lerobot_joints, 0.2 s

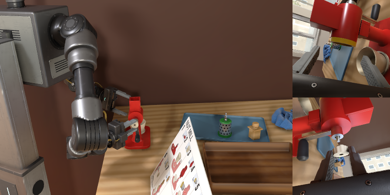R joints -46 31 -40 111 72 22 -64, 210 -375 147, 96 -28 0, 0 0 100, 30. L joints 58 -3 -122 83 20 -4 -22, 354 -257 161, 0 -97 -23, -12 23 -97, 84. Torso joints 903. Base. Camera -780 -957 769, 82 42 -40, 44 -90 -4
{"right_j1.pos": -46.3, "right_j2.pos": 30.5, "right_j3.pos": -39.5, "right_j4.pos": 111.0, "right_j5.pos": 72.1, "right_j6.pos": 22.2, "right_j7.pos": -64.1, "right_grip.pos": 27, "left_j1.pos": 57.7, "left_j2.pos": -2.6, "left_j3.pos": -121.8, "left_j4.pos": 83.3, "left_j5.pos": 20.1, "left_j6.pos": -3.6, "left_j7.pos": -22.1, "left_grip.pos": 77, "t1.pos": 902.9, "forward.pos": 0.0, "left.pos": 0.0, "turn_left.pos": 0.0}

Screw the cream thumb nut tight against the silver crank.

{"right_j1.pos": -46.3, "right_j2.pos": 30.6, "right_j3.pos": -39.5, "right_j4.pos": 110.9, "right_j5.pos": 72.2, "right_j6.pos": 22.1, "right_j7.pos": -63.9, "right_grip.pos": 0, "left_j1.pos": 56.5, "left_j2.pos": -5.1, "left_j3.pos": -121.2, "left_j4.pos": 79.6, "left_j5.pos": 19.3, "left_j6.pos": -2.8, "left_j7.pos": -21.6, "left_grip.pos": 77, "t1.pos": 902.8, "forward.pos": 0.0, "left.pos": 0.0, "turn_left.pos": 0.0}
